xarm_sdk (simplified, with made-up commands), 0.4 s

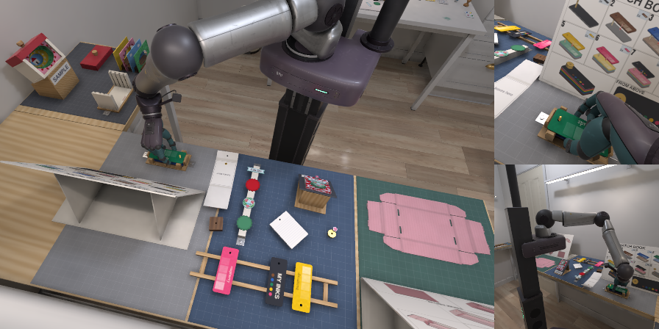R 369 -294 892, -8 32 -94, 95 33 3, 27, tips 16 17 125, 15 73 125, 6 45 63, -11 43 56, -22 42 51. Base. Camera 712 165 1644, -50 -24 -83, -49 87 4
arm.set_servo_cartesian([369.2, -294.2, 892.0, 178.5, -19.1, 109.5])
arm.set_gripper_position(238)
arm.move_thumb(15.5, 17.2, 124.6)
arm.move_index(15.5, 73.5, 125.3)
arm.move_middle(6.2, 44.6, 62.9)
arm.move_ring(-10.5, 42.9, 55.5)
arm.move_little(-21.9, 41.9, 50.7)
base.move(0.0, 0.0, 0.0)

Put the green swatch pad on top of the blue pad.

arm.set_servo_cartesian([369.2, -295.0, 886.8, 178.5, -19.0, 109.5])
arm.set_gripper_position(283)
arm.move_thumb(15.4, 12.7, 124.7)
arm.move_index(15.1, 78.3, 125.5)
arm.move_middle(6.2, 44.7, 62.8)
arm.move_ring(-10.8, 43.2, 55.2)
arm.move_little(-21.2, 41.5, 51.0)
base.move(-0.1, -0.1, 0.0)
